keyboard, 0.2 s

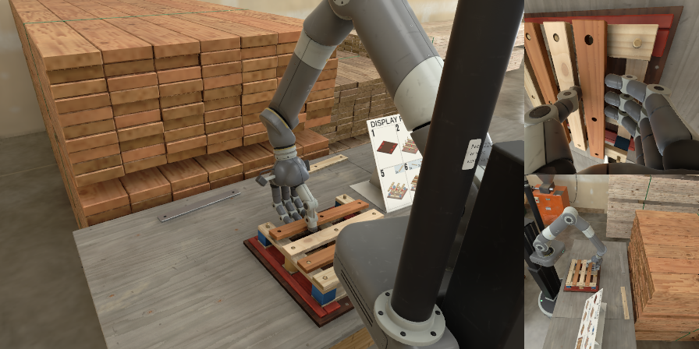R 99 615 867, 20 94 -26, -49 33 81, 37, tips 0 -62 177, 30 -2 169, 0 -2 169, -30 -1 170. Base. Camera 701, 0 48 88, 100 0 0

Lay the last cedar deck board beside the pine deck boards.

> z18 thumb 0 -4 0 index 0 4 2 middle 0 3 2 ring 0 2 2
